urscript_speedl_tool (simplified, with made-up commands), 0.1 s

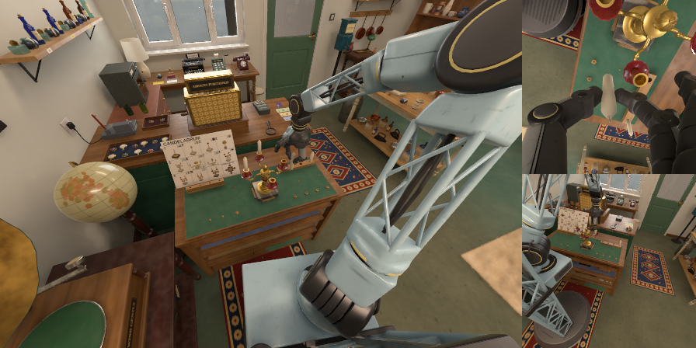R 156 591 618, 0 100 2, -55 -1 84, 13, tips 0 -20 175, 30 95 176, 0 16 178, -30 95 176. Base. Head -8 49. Camera 909, 0 75 66, 100 0 0

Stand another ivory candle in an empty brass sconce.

speedl(in_tool([0.230, -0.040, -0.084, -0.03, 0.01, 0.00]), a=5)
rq_move(255)
set_thumb([0.000, 0.000, 0.000])
set_index([0.000, 0.000, 0.000])
set_middle([0.000, 0.000, 0.000])
set_ring([0.000, 0.000, 0.000])
set_base([0.000, 0.000, 0.00])
set_head([0.00, 0.00])
